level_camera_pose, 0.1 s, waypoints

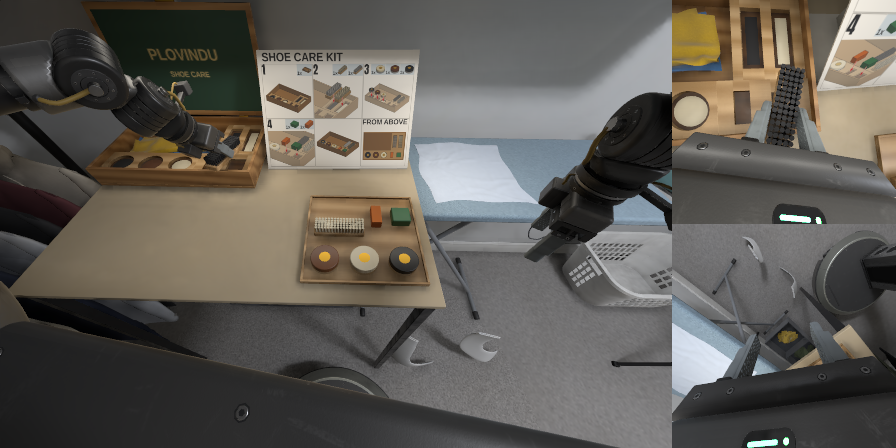R 362 358 247, 0 100 0, -56 0 -83, 70. L -295 377 532, 17 82 55, 96 0 -29, 35. Base. Head 10 52. Camera 1379, 0 79 62, 100 0 0
R590589312500600500444500417070 L426594383517582555596500471035 B500500500 E500500

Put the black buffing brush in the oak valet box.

R591589311500600501444501417070 L422594388511581558598501481026
